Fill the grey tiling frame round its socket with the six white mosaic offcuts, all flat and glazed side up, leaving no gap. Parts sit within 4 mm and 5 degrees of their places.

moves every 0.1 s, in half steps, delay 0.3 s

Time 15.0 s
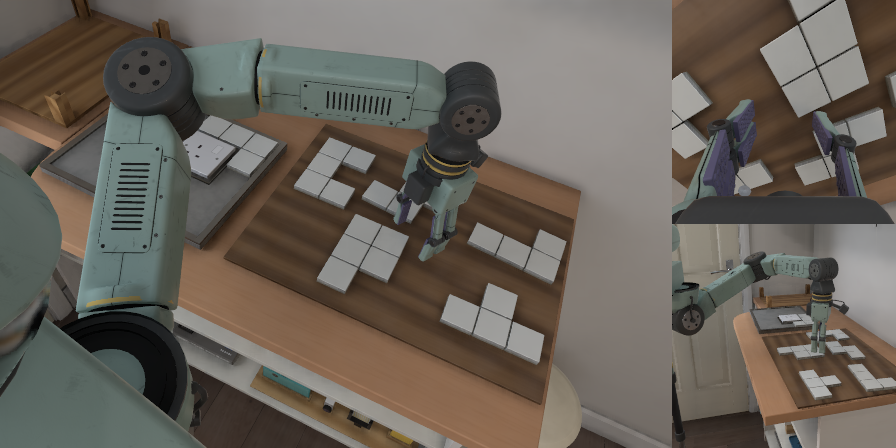C551 R542646366499600500443499582063e452593369

R592514437501458498500
R568514454501468498500
R537514476501482498500
R516512491
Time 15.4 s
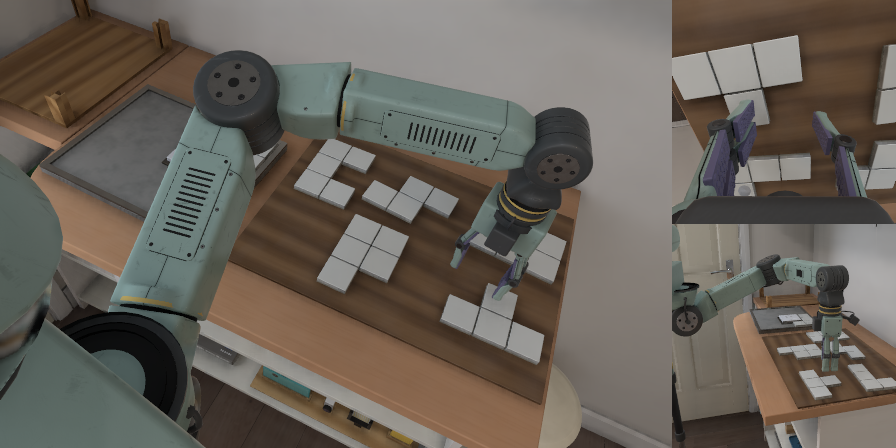C551 R568648348499600500415500553063e477593367

hold
hold
hold
R499510502
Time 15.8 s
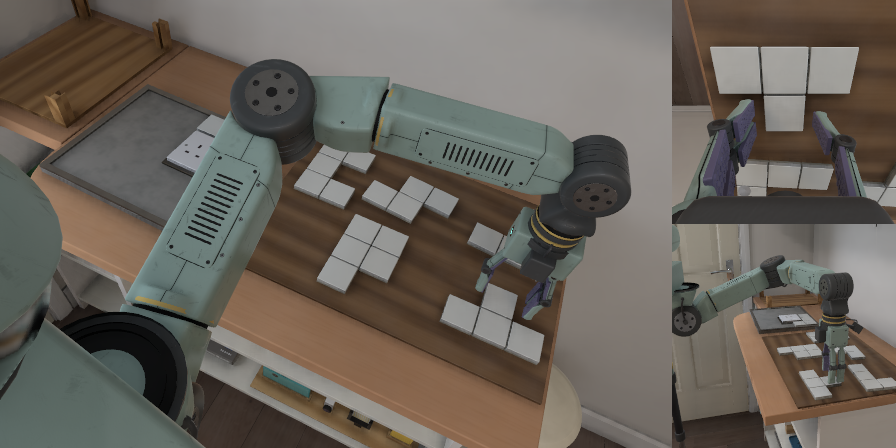C551 R575651343499600500410499543063e487593364

R501518503500500500493
R501518503
R499512502
R497508501
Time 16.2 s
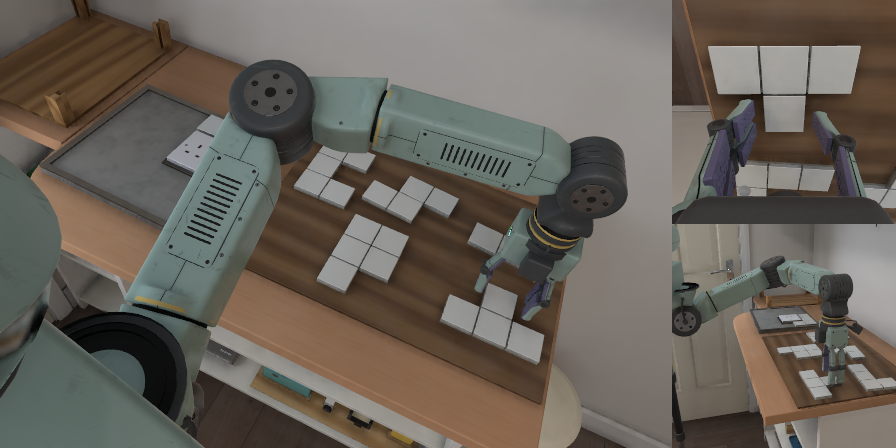C551 R575651343500600500410500543063e487593364

hold
R500502500
R500500500498500499483
R500502500
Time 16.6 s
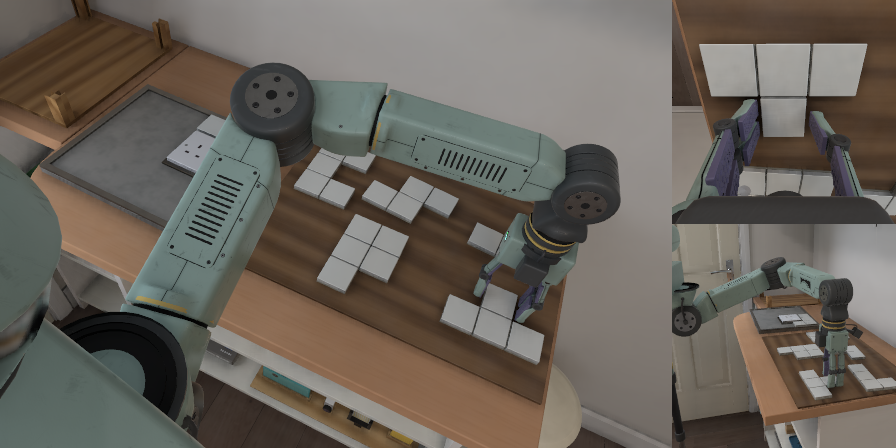C551 R575654344500600500410500543056e487595365

hold
hold
hold
hold
hold
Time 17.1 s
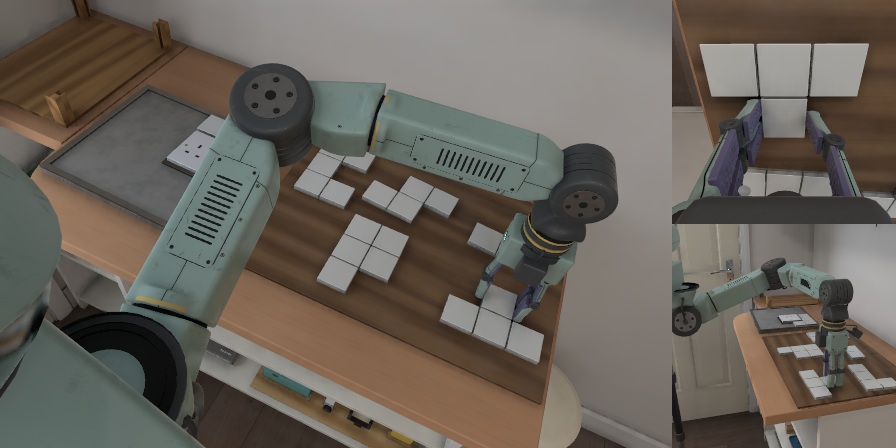C551 R575655344500600499410500543048e487595365

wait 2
R500490500
R497480501
R483472506500504500500
R459470516500512500500
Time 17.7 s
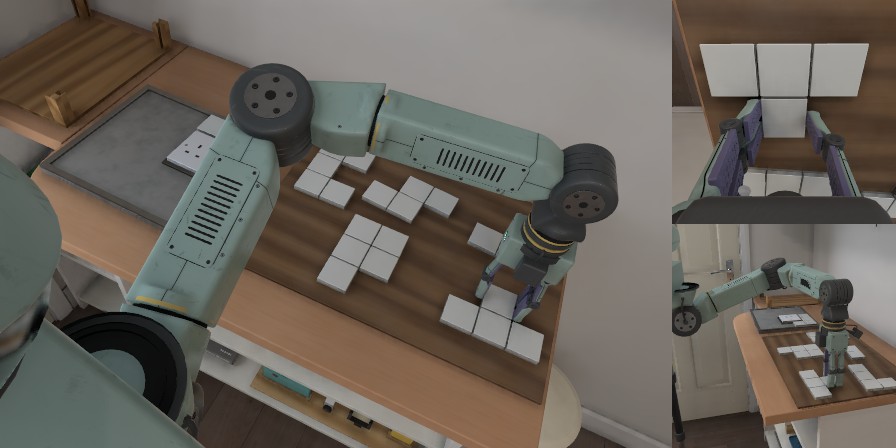C551 R575655344500600499410500543048e487595365

R428468530500520500500
R402472541500528500500
R385476545499532502500
R380482547499534502500
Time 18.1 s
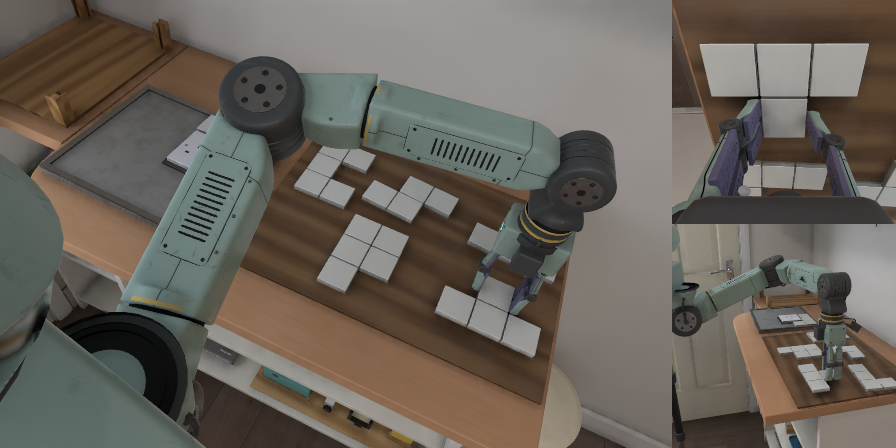C551 R572651345500600500411500545048e482593365

R378488548499536502500e376522509
R378494548499534502500
R378498548499534504500
R378500548499534504500
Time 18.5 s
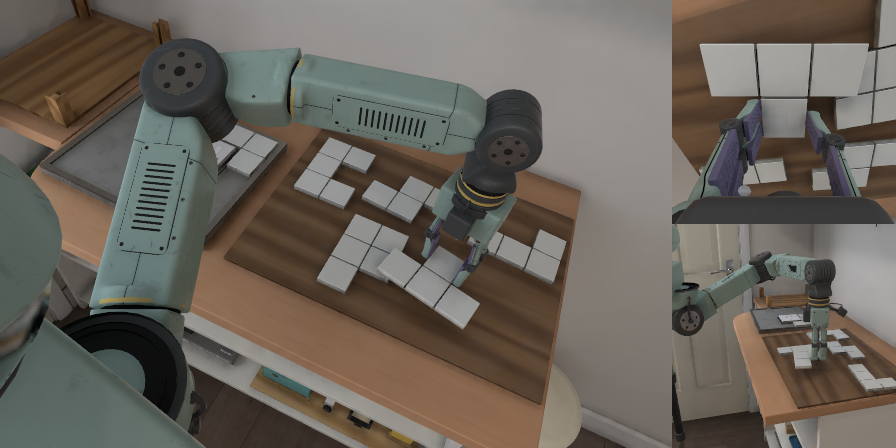C551 R552645353501600500422500562048e459592369

R379500549499536502500
R379500549499536502500e390520463
R379500549499534502500e392508451
R377500550499534502500e397494440
